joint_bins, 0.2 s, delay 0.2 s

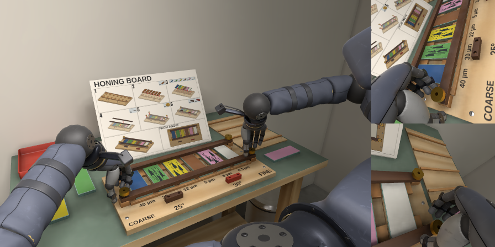R joints 105 30 -103 108 68 -99 117, 542 -139 45, 0 -1 -100, 74 -67 0, 39, tips 15 20 125, 21 74 125, 4 74 125, -12 75 122, -27 77 110. L joints 72 73 -63 107 97 -65 -14, 511 302 45, 0 0 -100, -69 72 0, 40, tips 15 -19 125, 21 -74 126, 4 -73 125, -13 -74 122, -28 -77 109. Torso joints 577. Base. Camera -65 405 496, 81 -42 -41, -45 -89 1

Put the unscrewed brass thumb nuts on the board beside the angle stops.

129 133 128 133 128 128 128 105 128 128 128 128 128 128 128 128 128 128 128 128 128 128 128 132 108 132 102 148 88 65 106 128 128 128 128 128 128 128 127 128 128 128 128 128 128 128 128 128 128 128
